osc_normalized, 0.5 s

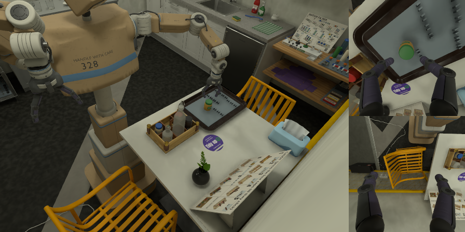R 337 -277 1406, 0 0 -100, 0 100 0, 126, tips 0 -74 146, 0 74 147. L 361 546 1074, 0 -1 -100, 48 88 -1, 59, tips 0 38 146, 0 -37 146. Base. Camera 976 -337 1947, -50 48 -72, 64 77 6

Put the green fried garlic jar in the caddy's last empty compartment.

[-0.003, -0.001, 0.000, 0.000, 0.000, 0.000, -1.00, 0.000, 0.000, 0.000, 0.000, 0.000, 0.000, -0.001, -0.003, -0.044, 0.000, 0.000, 0.000, 0.06, 0.000, 0.000, 0.000, 0.000, 0.000, 0.000, 0.000, 0.000, 0.000]
